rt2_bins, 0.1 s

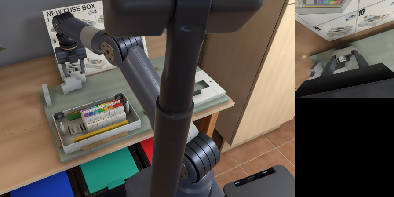R 649 232 79, 0 0 -100, 6 -100 0, 59. Camera -290 292 806, 66 -28 -70, -36 -93 3

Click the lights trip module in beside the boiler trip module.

0 128 128 128 128 128 128 210
